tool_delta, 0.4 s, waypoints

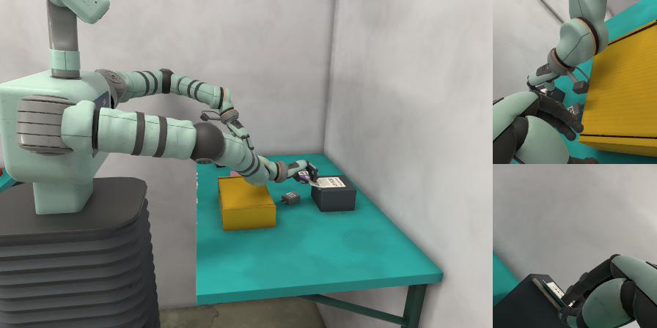R 204 456 1047, 63 74 24, 69 -67 26, 0, tips 13 34 104, 18 46 106, 3 47 105. L -24 399 1143, 0 100 0, -78 0 62, 31, tips 12 -18 104, 17 -61 105, 4 -61 105. Base. Camera 541, 0 36 93, 100 0 0

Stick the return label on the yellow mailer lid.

R500506496501500500500t502515494i499483492m501496498 L499500500500500500501t500500500i500500500m500500499 B500500500
